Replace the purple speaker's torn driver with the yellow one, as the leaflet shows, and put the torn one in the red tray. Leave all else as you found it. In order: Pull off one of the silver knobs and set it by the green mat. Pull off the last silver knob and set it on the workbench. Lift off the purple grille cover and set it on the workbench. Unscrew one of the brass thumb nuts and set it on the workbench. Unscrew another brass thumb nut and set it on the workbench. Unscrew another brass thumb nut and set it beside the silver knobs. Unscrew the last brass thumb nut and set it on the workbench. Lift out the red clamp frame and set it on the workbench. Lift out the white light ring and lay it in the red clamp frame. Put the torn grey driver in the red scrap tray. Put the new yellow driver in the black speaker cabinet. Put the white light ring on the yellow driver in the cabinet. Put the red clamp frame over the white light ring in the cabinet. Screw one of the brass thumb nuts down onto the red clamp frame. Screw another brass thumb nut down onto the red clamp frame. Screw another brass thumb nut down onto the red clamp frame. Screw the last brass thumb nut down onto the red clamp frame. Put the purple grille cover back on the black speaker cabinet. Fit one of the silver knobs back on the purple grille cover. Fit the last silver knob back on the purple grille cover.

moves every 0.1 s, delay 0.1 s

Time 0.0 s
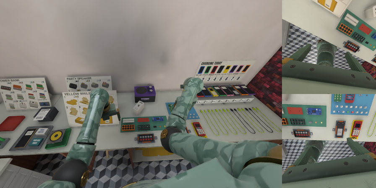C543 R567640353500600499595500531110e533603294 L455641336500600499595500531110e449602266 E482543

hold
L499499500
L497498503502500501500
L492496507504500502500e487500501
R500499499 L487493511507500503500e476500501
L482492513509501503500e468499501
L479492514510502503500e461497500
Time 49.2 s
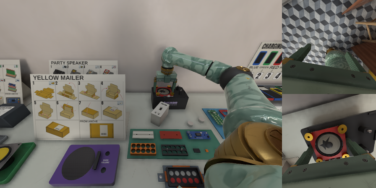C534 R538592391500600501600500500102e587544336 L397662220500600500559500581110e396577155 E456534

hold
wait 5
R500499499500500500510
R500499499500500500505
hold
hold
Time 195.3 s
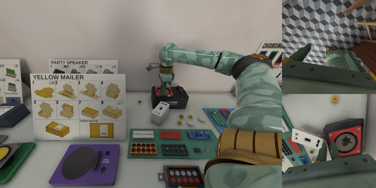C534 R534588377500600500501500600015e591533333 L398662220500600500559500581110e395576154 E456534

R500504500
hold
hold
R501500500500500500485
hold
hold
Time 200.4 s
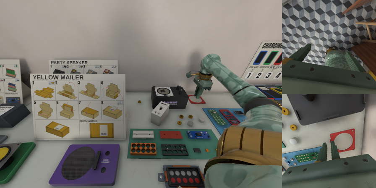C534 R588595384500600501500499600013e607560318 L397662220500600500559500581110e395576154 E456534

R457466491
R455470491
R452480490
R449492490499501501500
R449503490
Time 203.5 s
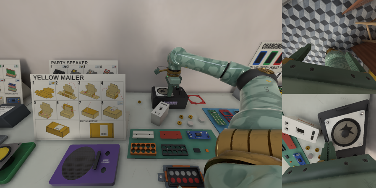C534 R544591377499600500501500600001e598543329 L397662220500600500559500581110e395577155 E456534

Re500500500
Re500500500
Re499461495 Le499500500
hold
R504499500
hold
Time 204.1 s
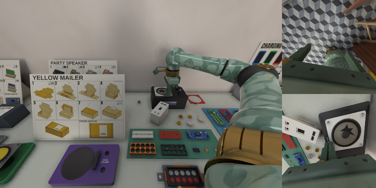C534 R543591377500600500500500600001e597534328 L397662220500600500559500581110e395576154 E456534

hold
hold
R502496500
R502491500
R502487500
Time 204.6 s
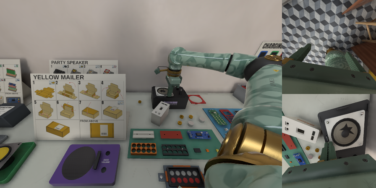C534 R544590376499600499501501600001e598532327 L398662220500600500559500581110e396576154 E456534

R504484500
R510479501
R517476502e505489492
R531482504e512491486
R546490506e516492482
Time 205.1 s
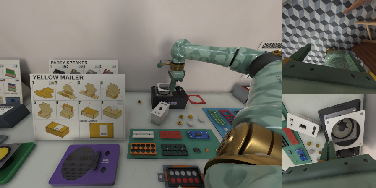C534 R549580377499600500501500600001e601527324 L398662220500600500559500581110e395576154 E456534

R553496507
R555499507
R554501508500499499500
R554503508
R554507508
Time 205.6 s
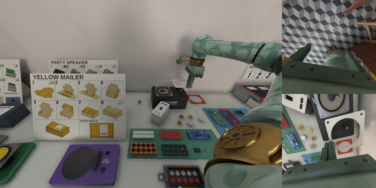C534 R576579381498600500500500600001e608524315 L398662220500600500559500581110e395576154 E456534

R552512508
R549518508
R545524507
R535528505
R523531504
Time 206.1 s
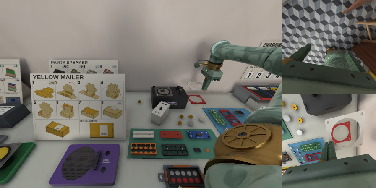C534 R601588385499600499500501600001e610528313 L398662220500600500559500581110e395576154 E456534

R512533502
R505535501
R501535500
R500532500
R500524500
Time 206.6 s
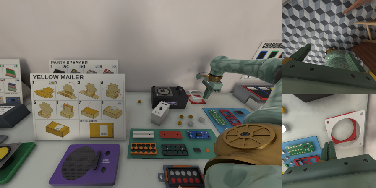C534 R606606386499600499500501600001e609533316 L398661220500600500559500581110e395576154 E456534

R500516500
R501510500
R501506500
R500503500
hold
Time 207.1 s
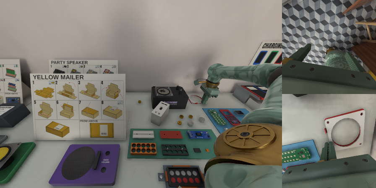C534 R606613386499600500500500600001e609535317 L398662220500600500559500581110e395576155 E456534

hold
R501500500
hold
hold
R500500500
R500500500500500500512
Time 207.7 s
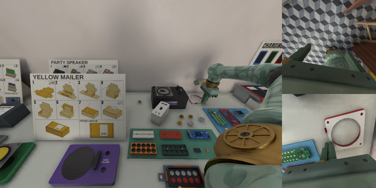C534 R606612386499600500500500600001e609535317 L398662220500600500559500581110e395576154 E456534

hold
hold
R500497499
R500494499
R500485499
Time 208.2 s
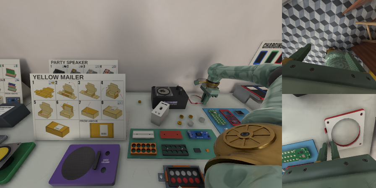C534 R606612386499600500500500600013e609534317 L398661220500600500559500581110e395576154 E456534

R500475499
R498464499500501500500
R495455500500503500500
R485455501500511500500
R471461501500520501500
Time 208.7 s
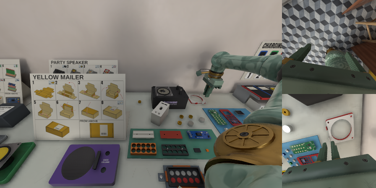C534 R603593386500600500507500600013e610528314 L397661220500600500559500581110e395576154 E456534

R459470502499527501500
R453477503499532500500
R450484503499534500500
R448488503500535501540e486498515
R447492503500536501540
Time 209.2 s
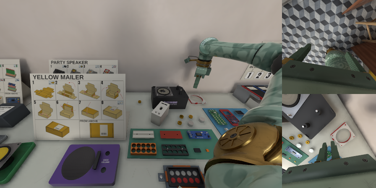C534 R579581388500600500560500580031e604524319 L398661220500600500559500581110e395576154 E456534

R447495503500536501540
R446498503500537502540
R446500503500536502540
R447504503500535502514
R449509503500533501500
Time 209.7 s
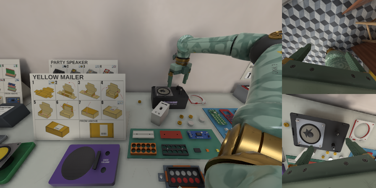C534 R552581389500600500596500527106e588514328 L398661220500600500559500581110e395576154 E456534

R461514503500526501500
R475516502501517502500
R488512501501509502500
R496505501
R500501501500501501500
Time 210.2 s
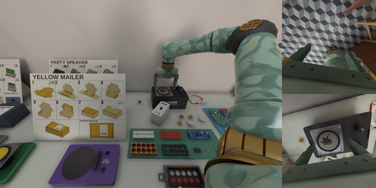C534 R539587390500600500600500499106e578511332 L398661220500600500559500581110e395576154 E456534

R501499500
hold
R500504499
R500511499501500499500
R500513500
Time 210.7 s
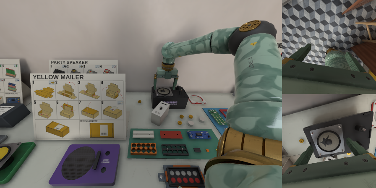C534 R539589390500600500600500499106e578512333 L398661220500600500559500581110e395576154 E456534

R500509500
R500506500
R500504499
hold
hold
